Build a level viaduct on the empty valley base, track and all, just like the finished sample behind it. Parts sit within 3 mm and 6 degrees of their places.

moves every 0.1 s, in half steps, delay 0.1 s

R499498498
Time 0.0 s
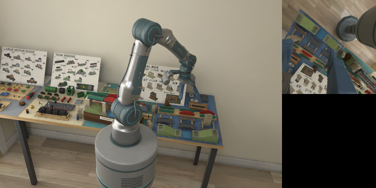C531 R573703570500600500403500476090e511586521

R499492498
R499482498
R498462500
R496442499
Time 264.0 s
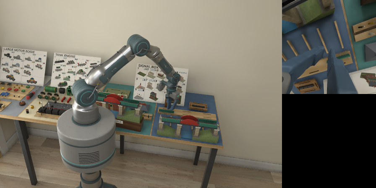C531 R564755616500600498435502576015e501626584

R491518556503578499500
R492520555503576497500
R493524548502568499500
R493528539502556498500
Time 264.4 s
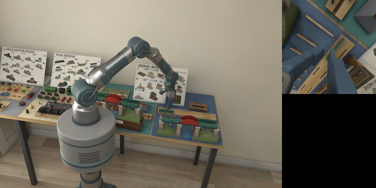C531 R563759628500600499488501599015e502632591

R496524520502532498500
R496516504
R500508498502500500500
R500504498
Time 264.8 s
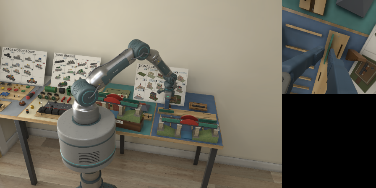C531 R562765634500600499515501599015e502636595

R500502498500500500500
R498500498
hold
hold
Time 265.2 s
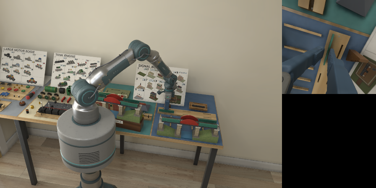C531 R562766634500600499515501599015e503637595

hold
R500504500
R500514500
R498526500
R498532498
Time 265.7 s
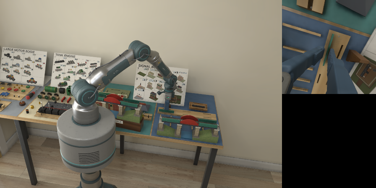C531 R562768634500600499515501599015e503639596

R497528496
R499520494
hold
hold
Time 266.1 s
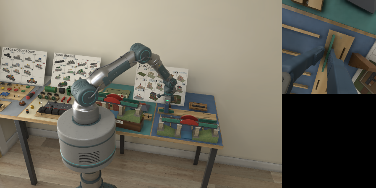C531 R562774634500600499515501599015e505643597

hold
R498498498500500500485
hold
hold
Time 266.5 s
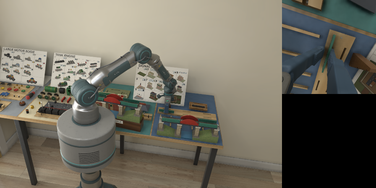C531 R562774634500600499515501599012e505643597

hold
hold
hold
R500486498
R499476496
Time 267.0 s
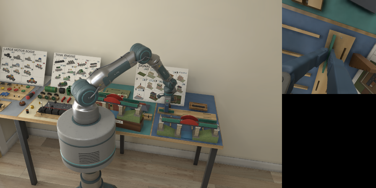C531 R562774634500600499515501599004e505643597

R498462486
R498454474
R498450450
R499452425
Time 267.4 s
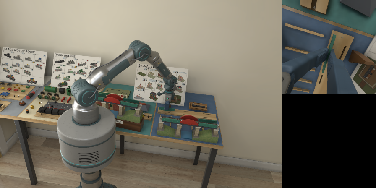C531 R562767631501600500514500599004e503637594

R500450409502500500500
R499446401
R498444399
R498446399
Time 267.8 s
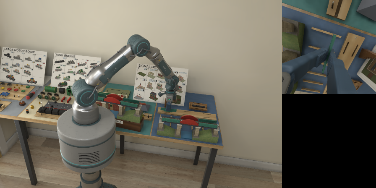C531 R562756611501600501514499599004e501625583

R500446401
R501448403500500502500
R498452413
R498462425
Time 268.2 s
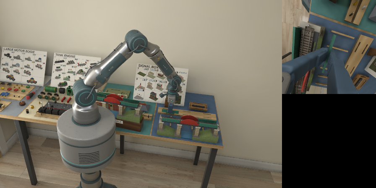C531 R562745591501600502514498599004e498615570

R499478445
R500494464
R499506482
R497510494
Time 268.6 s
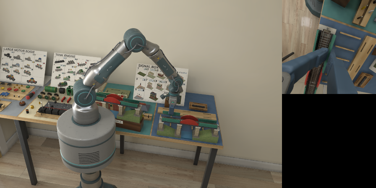C531 R562742581500600501514499599004e496611563

R498508500
R498506500
hold
R498500498
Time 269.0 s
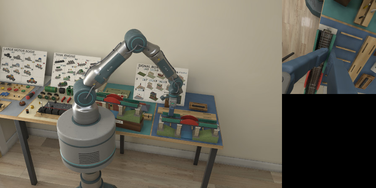C531 R562744581500600501514499599004e497612563

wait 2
R500500498
R500502500
R500504500502500500500
R500506502
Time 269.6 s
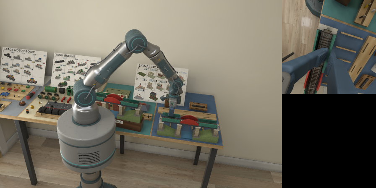C531 R563745581500600501514499599004e497612563

R500506502
R500506502
R498506500502500498500
R498506498
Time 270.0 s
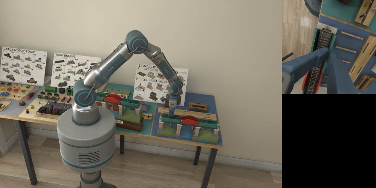C531 R563747581500600502514498599004e499614564

R498506498
R498506498
R498504498
R498504498500500500500
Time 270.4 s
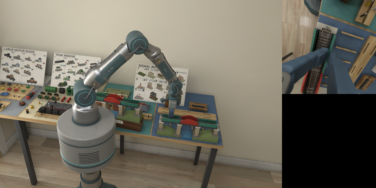C531 R563748581501600503514497599004e499614564

hold
hold
R500498498
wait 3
R498498498500500500510
